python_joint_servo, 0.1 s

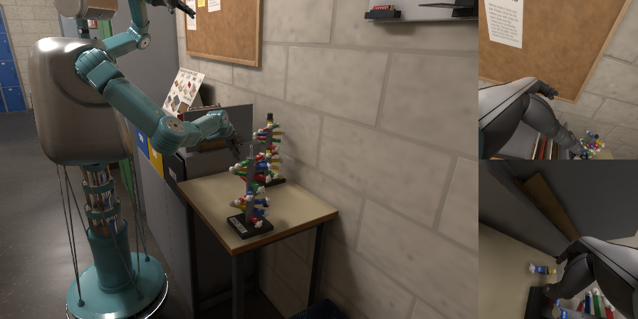R joints 39 43 -49 95 43 -47 -24, 545 -225 106, 36 -23 -90, 54 84 0, 32, tips 15 15 124, 15 79 126, 6 44 74. L joints 106 27 -41 114 67 -102 120, 433 51 666, 31 -78 -55, -92 -39 4, 96, tips 15 12 123, 21 -106 124, 4 -106 125. Torso joints 388. Base. Camera -50 -1303 595, 45 81 -38, 87 -49 0
right.servo_j([0.681, 0.745, -0.863, 1.661, 0.748, -0.825, -0.422])
right.gripper.move(0.032)
right.move_thumb(0.015, 0.015, 0.124)
right.move_index(0.015, 0.079, 0.126)
right.move_middle(0.006, 0.044, 0.074)
left.servo_j([1.850, 0.480, -0.712, 1.989, 1.170, -1.782, 2.089])
left.gripper.move(0.096)
left.move_thumb(0.015, 0.012, 0.123)
left.move_index(0.021, -0.106, 0.124)
left.move_middle(0.004, -0.106, 0.125)
torso.move(0.388)
base.move(0.000, 0.000, 0.000)

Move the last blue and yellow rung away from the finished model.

right.servo_j([0.728, 0.722, -0.930, 1.558, 0.869, -0.712, -0.658])
right.move_thumb(0.015, 0.014, 0.124)
right.move_index(0.015, 0.080, 0.126)
